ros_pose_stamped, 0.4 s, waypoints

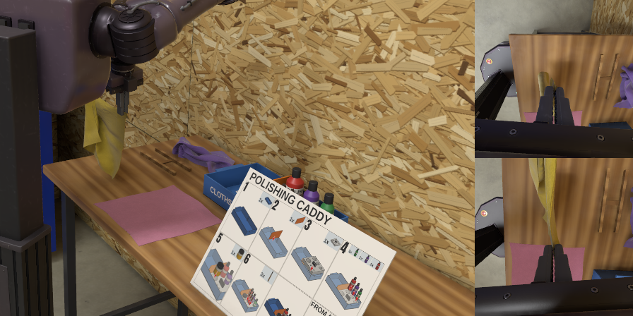R 333 -43 244, 14 7 -99, 92 -37 11, 2. L 415 144 271, 5 -13 -99, 82 -56 12, 2. Base. Camera -1156 -914 846, 87 30 -39, 36 -93 8
right_pose: {position: {x: 0.3330, y: -0.0431, z: 0.2436}, orientation: {x: 0.823, y: 0.562, z: 0.080, w: 0.011}}
right_gripper: {position: 0.0023}
left_pose: {position: {x: 0.4153, y: 0.1444, z: 0.2708}, orientation: {x: 0.884, y: 0.462, z: -0.006, w: 0.068}}
left_gripper: {position: 0.0024}
base: {forward: 0.0000, left: 0.0000, turn_left: 0.000}

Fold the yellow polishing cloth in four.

right_pose: {position: {x: 0.3593, y: -0.0341, z: 0.2122}, orientation: {x: 0.776, y: 0.622, z: 0.096, w: -0.031}}
right_gripper: {position: 0.0010}
left_pose: {position: {x: 0.4099, y: 0.1354, z: 0.2833}, orientation: {x: 0.939, y: 0.340, z: -0.013, w: 0.044}}
left_gripper: {position: 0.0007}
base: {forward: -0.0001, left: -0.0002, turn_left: -0.001}
